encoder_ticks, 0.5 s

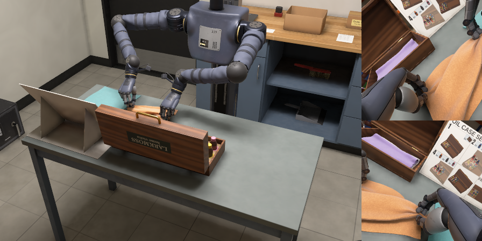R joints 73 74 -100 122 -143 42 -109, 477 -262 841, 2 18 -98, 100 7 4, 2, tips 16 41 122, 24 57 124, 7 58 124, -10 43 56, -22 42 51. L joints 81 10 -111 106 35 -75 106, 467 -62 817, 1 -5 -100, -99 11 -2, 0, tips 16 -43 122, 24 -58 125, 6 -55 124, -10 -43 56, -22 -41 51. Torso joints 671. Base. Camera 1839 814 1885, -72 -42 -56, -49 87 -1
2880,2886,909,3437,417,2520,813,2,16,41,122,24,57,124,7,58,124,-10,43,56,-22,42,51,2969,2165,789,3252,2446,1192,3256,0,16,-43,122,24,-58,125,6,-55,124,-10,-43,56,-22,-41,51,671,0,0,2048

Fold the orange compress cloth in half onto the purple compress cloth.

2880,2886,909,3437,417,2520,813,0,17,53,117,22,52,122,6,52,121,-11,43,57,-22,42,51,2976,2167,797,3256,2455,1188,3250,0,17,-56,117,22,-48,122,6,-48,121,-10,-43,56,-21,-41,52,671,0,0,2048
